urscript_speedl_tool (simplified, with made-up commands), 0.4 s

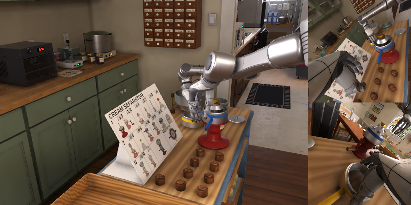R 201 618 1408, 1 100 -9, 17 -9 -98, 104, tips 9 -8 133, 26 121 131, 6 121 133, -12 117 129. L 167 410 964, 0 100 0, 42 0 -91, 39, tips 14 -23 134, 26 -79 136, 7 -79 135, -11 -43 71. Base. Camera 679, -1 35 93, 100 2 0

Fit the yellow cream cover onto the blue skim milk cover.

right: speedl(in_tool([0.000, 0.011, -0.060, 0.00, 0.00, 0.07]), a=5)
right: rq_move(15)
right: set_thumb([0.000, 0.000, 0.000])
right: set_index([0.000, 0.000, 0.000])
right: set_middle([0.000, 0.000, 0.000])
right: set_ring([0.000, 0.000, 0.000])
left: speedl(in_tool([0.000, 0.000, 0.000, 0.00, 0.00, 0.00]), a=5)
left: rq_move(159)
left: set_thumb([0.000, 0.000, 0.000])
left: set_index([0.000, 0.000, 0.000])
left: set_middle([0.000, 0.000, 0.000])
left: set_ring([0.000, 0.000, 0.000])
set_base([0.000, 0.000, 0.000])
